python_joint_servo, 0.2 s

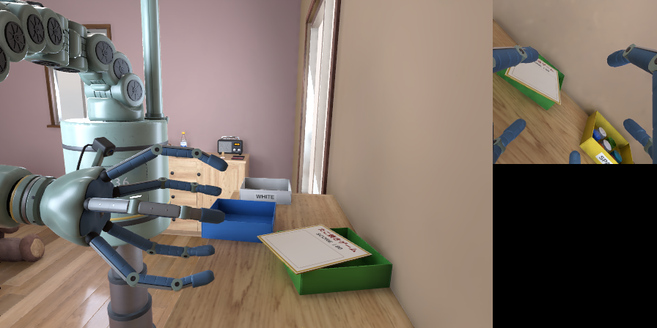R joints 47 28 -14 15 88 28 -43, 622 80 114, 36 92 -14, 91 -38 -19, 131, tips 0 -76 192, 66 -21 192, 41 56 192, -41 56 192, -66 -22 192. Torso joints 371. Camera 957 -36 260, -88 43 -20, 44 90 2
arm.servo_j([0.819, 0.493, -0.238, 0.255, 1.536, 0.494, -0.744])
arm.gripper.move(0.131)
arm.move_thumb(0.000, -0.076, 0.192)
arm.move_index(0.066, -0.021, 0.192)
arm.move_middle(0.041, 0.056, 0.192)
arm.move_ring(-0.041, 0.056, 0.192)
arm.move_little(-0.066, -0.022, 0.192)
torso.move(0.371)

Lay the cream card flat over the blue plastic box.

arm.servo_j([0.748, 0.472, -0.260, 0.310, 1.714, 0.455, -0.833])
arm.gripper.move(0.112)
arm.move_thumb(0.000, -0.067, 0.192)
arm.move_index(0.055, -0.018, 0.192)
arm.move_middle(0.034, 0.047, 0.192)
arm.move_ring(-0.034, 0.047, 0.192)
arm.move_little(-0.055, -0.019, 0.192)
